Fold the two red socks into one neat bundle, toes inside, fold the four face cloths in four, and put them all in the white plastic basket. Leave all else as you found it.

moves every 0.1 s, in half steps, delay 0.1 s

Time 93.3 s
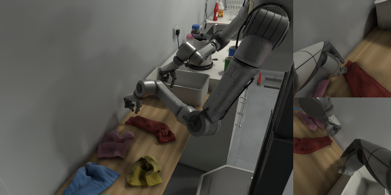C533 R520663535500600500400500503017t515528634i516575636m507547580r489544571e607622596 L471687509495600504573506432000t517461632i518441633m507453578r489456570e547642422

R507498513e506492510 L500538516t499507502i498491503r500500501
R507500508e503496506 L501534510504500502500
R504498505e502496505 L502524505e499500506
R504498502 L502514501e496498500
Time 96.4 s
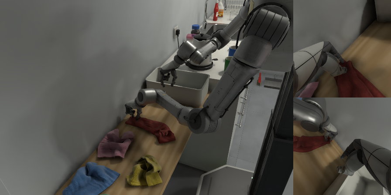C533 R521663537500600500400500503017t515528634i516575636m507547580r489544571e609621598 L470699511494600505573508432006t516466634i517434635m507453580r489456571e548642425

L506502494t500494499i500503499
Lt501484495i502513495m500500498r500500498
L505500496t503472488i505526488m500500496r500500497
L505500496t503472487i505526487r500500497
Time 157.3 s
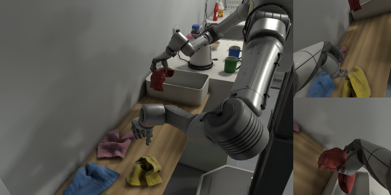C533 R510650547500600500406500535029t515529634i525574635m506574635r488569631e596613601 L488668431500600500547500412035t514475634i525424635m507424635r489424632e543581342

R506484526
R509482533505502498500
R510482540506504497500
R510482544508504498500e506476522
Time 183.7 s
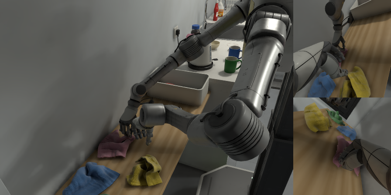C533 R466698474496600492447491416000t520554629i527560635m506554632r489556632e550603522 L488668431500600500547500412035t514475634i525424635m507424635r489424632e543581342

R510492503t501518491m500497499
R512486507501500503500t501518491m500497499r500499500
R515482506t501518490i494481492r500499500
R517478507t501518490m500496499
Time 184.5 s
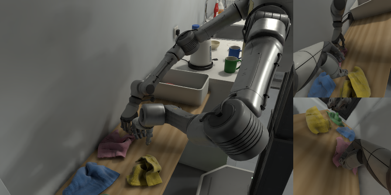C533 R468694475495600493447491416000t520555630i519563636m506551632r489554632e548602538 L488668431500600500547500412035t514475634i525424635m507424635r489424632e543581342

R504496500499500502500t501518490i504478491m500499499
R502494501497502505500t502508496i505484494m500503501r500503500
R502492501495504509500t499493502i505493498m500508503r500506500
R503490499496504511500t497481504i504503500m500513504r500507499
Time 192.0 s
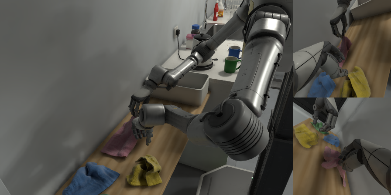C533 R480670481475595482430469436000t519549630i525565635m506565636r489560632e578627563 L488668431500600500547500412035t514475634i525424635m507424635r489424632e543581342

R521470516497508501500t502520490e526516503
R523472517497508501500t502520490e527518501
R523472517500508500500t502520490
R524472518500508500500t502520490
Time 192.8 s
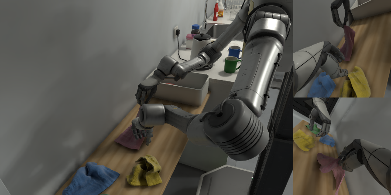C533 R489659488473595483423468445000t519549630i526565635m506565636r489560632e588632567 L488668431500600500547500412035t514475634i525424635m507424635r489424632e543581342

R523474520497508501500t502520490
R525474521497508501500t502520490
R524474522498508499500t502520490
R523474524500506500500t502520490
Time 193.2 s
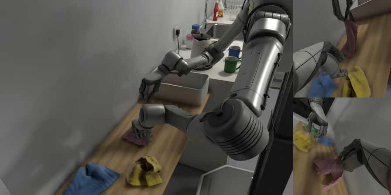C533 R493654492471594483420467450000t519549630i526565635m506565636r489560632e593634570 L488668431500600500547500412035t514475634i525424635m507424635r489424632e543581342

R524476522500506500500t502520490
R524478522500508500500t502520490
R522478521497508501500t502520490
R520480518t502520490
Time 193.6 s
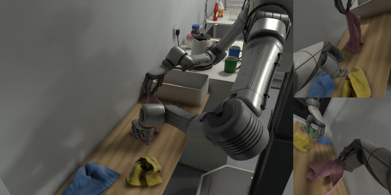C533 R498649497471594484418467454000t519549630i526565635m506565636r489559632e597635572 L488668431500600500547500412035t514475634i525424635m507424635r489424632e543581342

R517486514500504500500t502520490
R512490511t502520490
R508494507500502500500t502520490
Rt502520490
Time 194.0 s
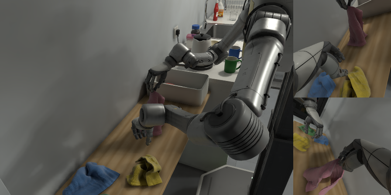C533 R500646499470594485417466456000t519549630i526565635m506565636r489559632e599635573 L488668431500600500547500412035t514475634i525424635m507424635r489424632e543581342

Rt502520490
Rt502520490
Rt502520490
Rt502520490
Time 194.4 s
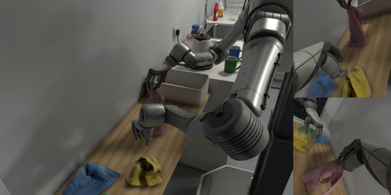C533 R500646499470594485417466456000t519549630i526565635m506565636r489559632e599635573 L488668431500600500547500412035t514475634i525424635m507424635r489424632e543581342

R500500500t502520490
Rt502520490
Rt502520490
Rt502520490
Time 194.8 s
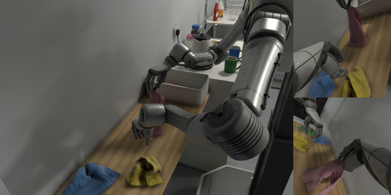C533 R500647499470594485417466456000t519549630i526565635m506565636r489559632e599635573 L488668431500600500547500412035t514475634i525424635m507424635r489424632e543581342

Rt502520490
Rt502520490
Rt502520490
Rt502520490
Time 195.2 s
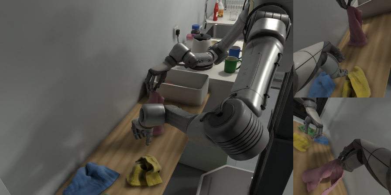C533 R500647499470594485417466456000t519549630i526565635m506565636r489559632e599635573 L488668431500600500547500412035t514475634i525424635m507424635r489424632e543581342

Rt502520490
Rt502520490
R499500502500498500500t502520490 L507498504500498500500
R494502506499496502500t502520490 L515498510500494500500
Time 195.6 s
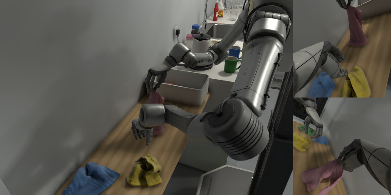C533 R500647499470594485417466456000t519549630i526565635m506565636r489559632e599635573 L488668431500600500547500412035t514475634i525424635m507424635r489424632e543581342

R485504510499492502500t502520490 L523498520500490500500
R479508514498490504500t502520490 L533498527500484500500
R473510515498486504500t502520490 L540500536500480500500
R470512518496484503500t502520490 L544500540500478500500
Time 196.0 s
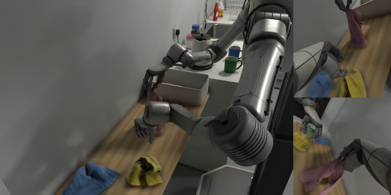C533 R496648501470594482420465451000t519549630i526565635m506565636r489559632e596631578 L493668435500600500555500416035t514475634i525424635m507424635r489424632e549591342

R469514519496484503500t502520490 L545500543499476502500
R470514518496484503500t502520490 L544502545499474502500
R471514516498486504500t502520490 L539502549500476500500
R472514517498486504500t502520490 L534502551500476500500
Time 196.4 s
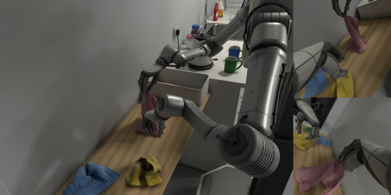C533 R489652504471593477427463443000t519549630i525565635m506565636r489559632e590624584 L501669444500600500569500427035t514475634i525424635m507424635r489424632e557608348

R475514516498486504500t502520490 L531504551500478500500
R476512514496488503500t502520490 L527504554499478502500
R479514514497488501500t502520490 L525506555499478502500
R480514512499488502500t502520490 L525510555501478503500
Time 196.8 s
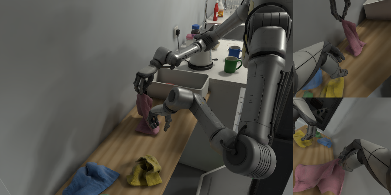C533 R483655507471592472433460437000t519549630i525565635m506565636r489559632e584616589 L507670455500600500580500440035t514475634i525424635m507424635r489424632e563623360

R480514512499488502500t502520490 L525512555503478504500
R483516511497490501500t502520490 L525514555503478504500
R484516512497490501500t502520490 L523514554502480505500e525552571
R485516510499490502500t502520490 L523518554502480505500e525546571
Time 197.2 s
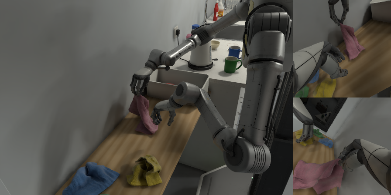C533 R479659509473591469439459432000t519549630i525565635m506565636r489559632e577607592 L512673466498600501589503454035t514475634i525424635m507424635r489424632e570636374

R486514508499490502500t502520490 L521518553502480505500e526542569
R487512507499492502500t502520490e450432504 L520518550502482505500
R491510509t502520490e456440501 L515514543502486505500
R494508506500496500500t502520490e468458496 L512510532503490504500
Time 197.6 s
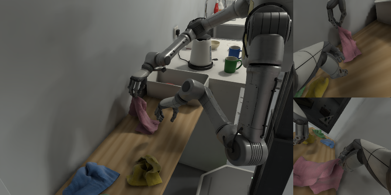C533 R475662511473590467444457429000t519549630i525565635m506565636r489559632e568595593 L515676477493600502594507466035t514475634i525424635m507424635r489424632e575644387

R499504502t502520490e481476494 L509506521501494503500
Rt502520490 L507504508501496503500
Rt502520490
Rt502520490
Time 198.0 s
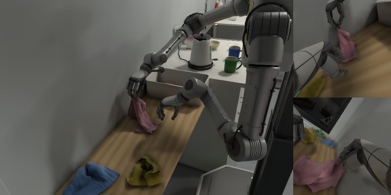C533 R474663512474590466445457428000t519549630i525565635m506565636r489559632e566592592 L516678481492600502595509470035t514475634i525424635m507424635r489424632e577645391

Rt502520490
Rt502520490 L500498500
Rt502520490
R505496496t502520490 L499498497
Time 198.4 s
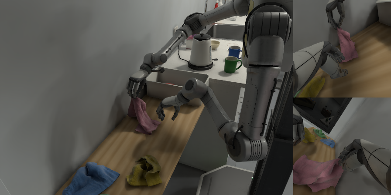C533 R474663512474590466445457428000t519549630i525565635m506565636r489559632e566592592 L516678481491600502595509470035t514475634i525424635m507424635r489424632e577645391

Rt502520490
Rt502520490 L501500498
Rt502520490
Rt502520490
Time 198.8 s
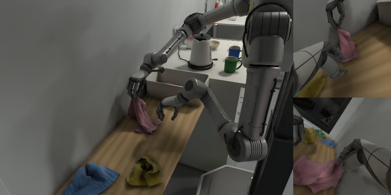C533 R474663511474590466445457428000t519549630i525565635m506565636r489559632e566592592 L516678480491600503595509470035t514475634i525424635m507424635r489424632e577645391

Rt502520490 L502498501t500498500m500502500r500501500
Rt502520490 L497500505500496500500t500497500m500501500
Rt502520490 L492502511500490500500t501493499i500503500m500502500
Rt502520490 L486504522501486498500t500499500i500502500
Rt502520490 L480508528501482498500t500501500
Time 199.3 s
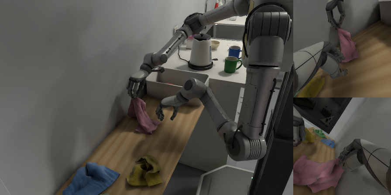C533 R474663511474590466445457428000t519549630i525565635m506565636r489559632e566592592 L515679482492600502596509475029t515470634i525425635m507425635r489425632e577646395

Rt502520490 L478512531498478499500
Rt502520490 L475516532498476499500
Rt502520490 L474518531500480500500
Rt502520490 L476520528500482500500
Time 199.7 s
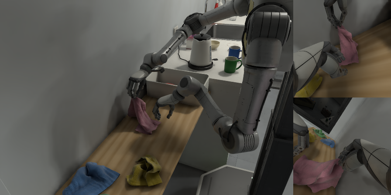C533 R474663512474590466445457428000t519549630i525565635m506565636r489559632e566592592 L509682488493600501599507490030t515472634i525426635m507426635r489425632e576649408

R505496496t502520490 L478522524500486500500e480504541
Rt502520490 L479524522500492500500e463498525
Rt502520490 L478528520500496500500e453492511
Rt502520490 L479530518e458492509
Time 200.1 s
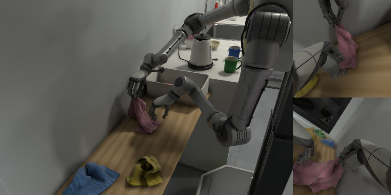C533 R474663512474590466445457428000t519549630i525565635m506565636r489559632e566593592 L504687494493600500600507499030t515473634i525426635m507426635r489425632e570649414

Rt502520490 L480532516
Rt502520490 L482536515
Rt502520490 L487534511
Rt502520490 L490532506
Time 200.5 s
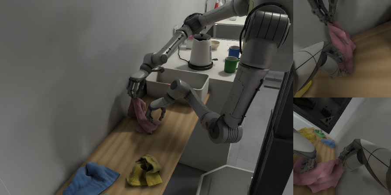C533 R474663511474590466445457428000t519549630i525565635m506565636r489559632e566593592 L500695497494600500600506499030t515473634i525426635m507426635r489425632e566648417

Rt502520490 L495526502
Rt502520490 L498520499
Rt502520490 L500510500
Rt502520490
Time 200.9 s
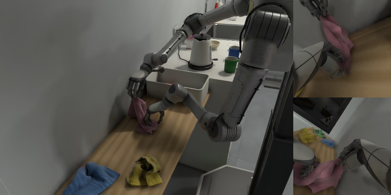C533 R474663511474590466445457428000t519549630i525565635m506565636r489559632e566593592 L499699498493600500600507499031t515473634i525426635m507426635r489425632e566648418

Rt502520490 L501506498
Rt502520490
Rt502520490
Rt502520490 Lt500500501
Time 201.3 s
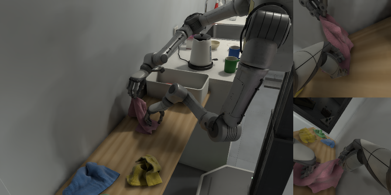C533 R475663511474590466445457428000t519549630i525565635m506565636r489559632e566593592 L499699498494600500600506499031t515473634i525426635m507426635r489425632e566648418

Rt502520490 Li500500501
Rt502520490 L501504498m499500500
Rt502520490 L501504498t500499500m500501500r500502500
Rt502520490 L503502499t500497499i500503499r500504500
Rt502520490 Lt501488497i500507498m500503499r500507500
Rt502520490 Lt502482495i499510497m500505498
Rt502520490 L501500498t501482495i499510497m500505498
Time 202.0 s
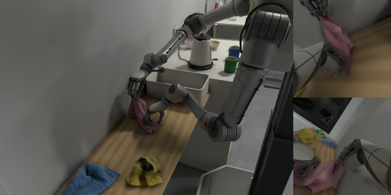C533 R474663511474590466445457428000t519549630i525565635m506565636r489559632e566593592 L499699498494600500600506499021t516467633i525431635m506428635r489430632e566648418

Rt502520490 Lt502479492i499512496m500507498
Rt502520490 L503500499t500485494r500502500
Rt502520490 Lt500489496i499507498
Rt502520490 L503502499t499493498i499506499m500502500r500503500
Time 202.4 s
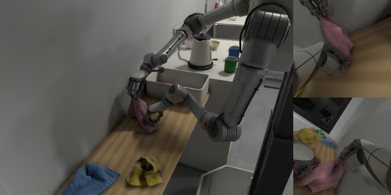C533 R474663511474590466445457428000t519549630i525565635m506565636r489559632e566593592 L499700498493600500600507499003t518454630i524436633m507434633r489433632e566648418

Rt502520490 Lt499497500i500504500m500501501
Rt502520490 L501502498t499500501i500503500r500503500
Rt502520490 Lt499502501i500501500
Rt502520490 L501504498t499504502m500500501r500503500
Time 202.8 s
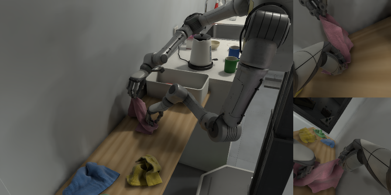C533 R474663511474590466445457428000t519549630i525565635m506565636r489559632e566593592 L499700498493600500600507499004t518456632i524437634m507434634r489437632e566648418

Rt502520490 Lt499505502i500500501
Rt502520490
Rt502520490 Lt499504501
Rt502520490 Lt499502501m500500501r500501500
Rt502520490 Lt500497499i500503499m500502500
Rt502520490 L504502497t500491497i500506498m500503499
Rt502520490 L504504497t500492497m500503499r500501500
Rt502520490 Lt500490497i499506498m500503499
Rt502520490 Lt501481492i498512495m499506498
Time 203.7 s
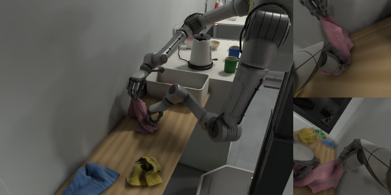C533 R474663511474590466445457428000t519549630i525565635m506565636r489559632e566593592 L499700498493600500600507499002t518456632i525438634m506437634r489440632e567648418

Rt502520490 Lt502476489i498515494m499508497
Rt502520490 L501502498t502475488i498516493r500501499
Rt502520490 Lt502475488
Rt502520490 Lt502475488i497517493m500508497r500501500
Rt502520490 Lt502475488
Rt502520490 Lt503475488r500501500
Rt502520490 Lt503474488i497518493m500508497
Rt502520490 Lt503474488r500501500
Rt502520490 Lt503474488m500509497
Rt502520490 Lt503473487i496519492r500502500
Rt502520490 Lt503473486
Rt502520490 Lt503473486m499509496
Rt502520490 Lt503473486i497520492m499509496
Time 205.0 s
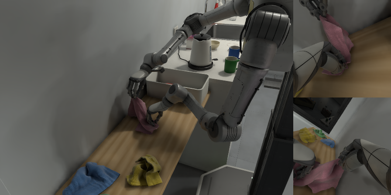C533 R474663511474590466445457428000t519549630i525565635m506565636r489559632e566593592 L499699498493600500600507499000t518455633i524438635m506439634r489443631e566648418

Rt502520490 Lt503473486
R505494498t502520490 L503496495500502500500t503473487
R505492498t502520490 L504488493500504500500t503472486
R507488499503502499500t502520490 L505476491500508500500t503472486r500501500
R509484500t502520490 L504464489500510500500t503472486i498520491
R511480501503502499500t502520490 L505456487501514503500t503472486
